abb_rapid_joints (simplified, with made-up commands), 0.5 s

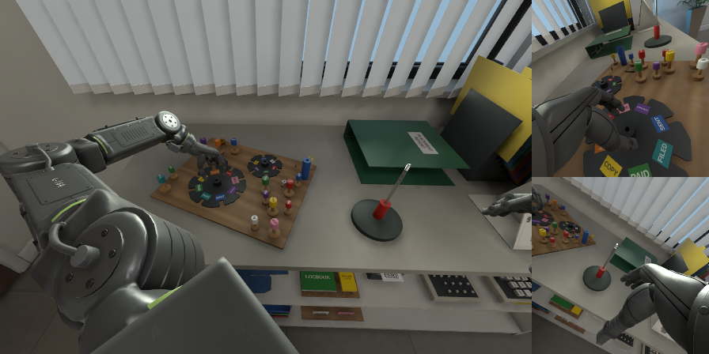R joints -52 144 55 105 120 -36 12, 508 -53 247, -13 12 -98, 71 70 -1, 81, tips 13 -10 103, 18 89 104, 3 90 105, -11 90 102, -24 88 86. L joints 112 110 -124 81 128 -64 -49, 315 558 56, -10 -36 -93, -97 25 1, 48, tips 13 -9 105, 20 -69 106, 5 -69 106, -9 -33 56, -18 -33 49. Torso joints 639. Base. Head 49 45. Camera 106 63 552, 46 54 -71, 76 -65 0
T_ROB_R: MoveAbsJ [-51.7,144.0,54.8,105.0,120.3,-35.8,12.4], v10, fine, tool0;
T_ROB_R: g_MoveTo 80.6;
T_ROB_R: Set_thumb [12.6,-10.4,103.3];
T_ROB_R: Set_index [17.7,89.0,104.3];
T_ROB_R: Set_middle [3.3,89.6,105.3];
T_ROB_R: Set_ring [-10.5,89.9,102.2];
T_ROB_R: Set_little [-23.6,87.9,85.7];
T_ROB_L: MoveAbsJ [111.9,110.2,-124.3,81.3,127.8,-63.8,-48.7], v10, fine, tool0;
T_ROB_L: g_MoveTo 47.7;
T_ROB_L: Set_thumb [13.0,-9.1,104.8];
T_ROB_L: Set_index [20.0,-69.5,105.7];
T_ROB_L: Set_middle [5.2,-69.4,105.6];
T_ROB_L: Set_ring [-8.6,-33.4,55.6];
T_ROB_L: Set_little [-17.7,-33.2,49.4];
Set_torso [639.1];
Set_base [0.0,0.0,0.0];
Set_head [49.1,44.7];

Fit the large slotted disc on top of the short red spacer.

T_ROB_R: Set_thumb [12.5,-10.3,103.3];
T_ROB_L: MoveAbsJ [112.9,109.2,-128.7,80.0,129.9,-61.4,-51.4], v40, fine, tool0;
T_ROB_L: g_MoveTo 39.6;
T_ROB_L: Set_thumb [13.0,-13.1,104.8];
T_ROB_L: Set_index [20.0,-65.5,105.7];
T_ROB_L: Set_middle [5.2,-64.1,105.6];
T_ROB_L: Set_ring [-8.7,-33.7,54.8];
T_ROB_L: Set_little [-17.5,-33.3,49.3];
Set_base [0.1,-0.2,0.0];
Set_head [49.0,44.7];
